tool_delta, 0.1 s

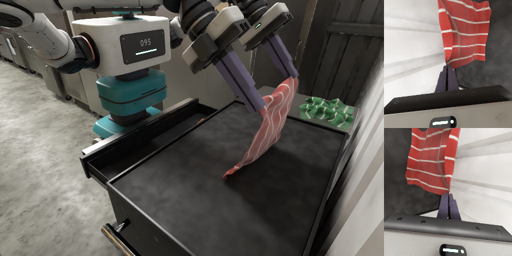R 123 177 372, 58 73 -37, 57 -68 -45, 3. L 262 176 549, 50 73 -47, -57 69 45, 3. Base. Camera 1382, 0 53 85, 100 0 0

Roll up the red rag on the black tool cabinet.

R500535501492500500503 L500464501508500500502
